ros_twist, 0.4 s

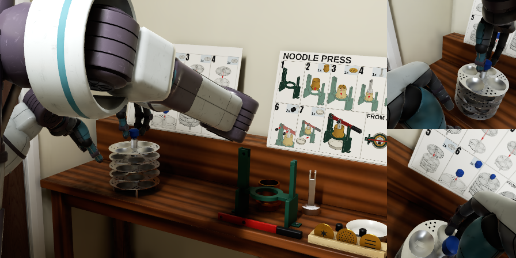R 733 39 199, 0 0 -100, 93 -36 0, 37, tips 22 29 153, 34 87 154, 9 86 154. L 554 80 169, 33 -46 -82, -81 -59 1, 18, tips 21 -31 153, 23 -85 155, 9 -54 92. Base. Camera -841 -628 625, 93 28 -24, 29 -96 1

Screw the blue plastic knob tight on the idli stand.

right_twist: {linear: {x: -0.001, y: 0.001, z: 0.001}, angular: {x: 0.00, y: -0.01, z: 1.84}}
right_gripper: {position: 0.039}
right_thumb: {thumb_x: -0.003, thumb_y: 0.000, thumb_z: 0.000}
right_index: {index_x: 0.000, index_y: 0.000, index_z: 0.000}
right_middle: {middle_x: 0.000, middle_y: 0.000, middle_z: 0.000}
left_twist: {linear: {x: 0.000, y: 0.000, z: 0.000}, angular: {x: 0.00, y: 0.00, z: 0.00}}
left_gripper: {position: 0.018}
left_thumb: {thumb_x: 0.000, thumb_y: 0.000, thumb_z: 0.000}
left_index: {index_x: 0.000, index_y: 0.000, index_z: 0.000}
left_middle: {middle_x: 0.000, middle_y: 0.000, middle_z: 0.000}
cmd_vel: {linear: {x: 0.000, y: 0.000}, angular: {z: 0.000}}
